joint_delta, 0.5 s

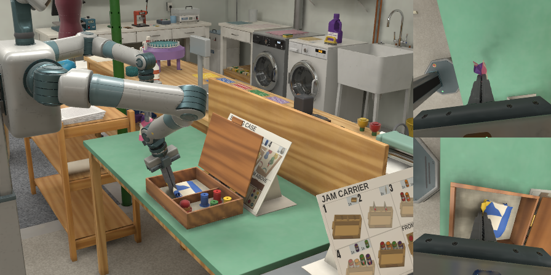R joints 83 29 -126 117 -135 63 17, 525 -137 34, 30 0 -96, 96 0 30, 2. L joints 90 41 -98 108 87 -83 -23, 580 206 220, 1 1 -100, 100 0 1, 2. Torso joints 813. Base. Camera -287 -1818 913, 47 82 -34, 87 -50 0

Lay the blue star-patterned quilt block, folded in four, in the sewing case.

R500500501505499504504512 L500500500500500500500501 B500500500
